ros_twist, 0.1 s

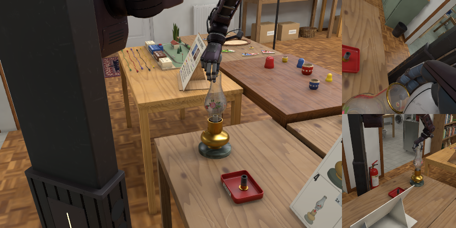R 399 -238 315, 5 1 -100, -100 0 -5, 32, tips 12 16 104, 20 63 105, 4 59 105, -9 36 47, -18 35 43. Base. Camera -606 -554 684, 80 40 -44, 42 -90 -5

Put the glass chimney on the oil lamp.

twist: {linear: {x: -0.027, y: -0.006, z: -0.004}, angular: {x: -0.08, y: -0.15, z: -0.02}}
gripper: {position: 0.017}
thumb: {thumb_x: 0.000, thumb_y: 0.000, thumb_z: 0.000}
index: {index_x: 0.000, index_y: 0.000, index_z: 0.000}
middle: {middle_x: 0.000, middle_y: 0.000, middle_z: 0.000}
ring: {ring_x: 0.000, ring_y: 0.000, ring_z: 0.000}
little: {little_x: 0.000, little_y: 0.000, little_z: 0.000}
cmd_vel: {linear: {x: 0.000, y: 0.000}, angular: {z: 0.00}}
